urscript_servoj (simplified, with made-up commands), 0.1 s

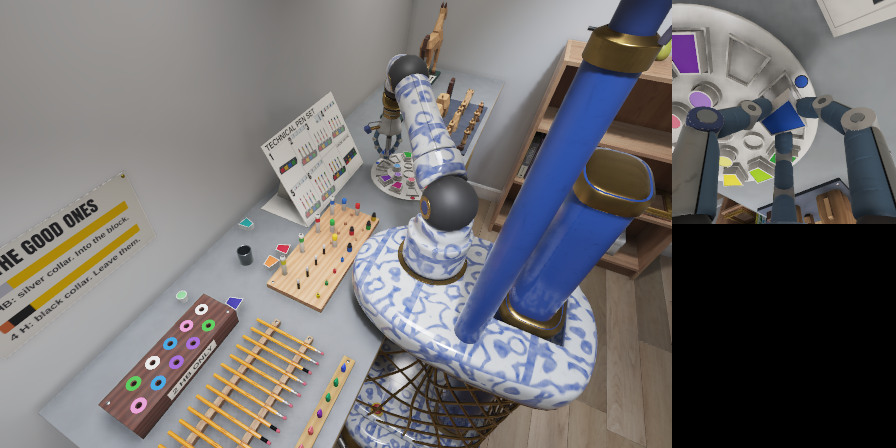R joints 49 62 -18 65 20 56 -3, 375 -508 67, 1 0 -100, 40 -92 0, 27, tips 0 -21 146, 18 11 146, -20 11 146. Torso joints 580. Base. Camera 10 593 822, 33 -63 -70, -88 -47 2
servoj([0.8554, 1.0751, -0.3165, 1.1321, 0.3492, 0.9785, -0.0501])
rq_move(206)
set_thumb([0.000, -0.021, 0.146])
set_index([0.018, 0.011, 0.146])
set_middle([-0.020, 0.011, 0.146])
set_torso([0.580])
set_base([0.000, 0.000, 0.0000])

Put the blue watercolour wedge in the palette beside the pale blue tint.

servoj([0.8551, 1.0752, -0.3152, 1.1412, 0.3500, 0.9692, -0.0526])
rq_move(233)
set_thumb([-0.001, -0.015, 0.143])
set_index([0.013, 0.007, 0.144])
set_middle([-0.012, 0.006, 0.143])
set_base([0.000, 0.000, 0.0003])
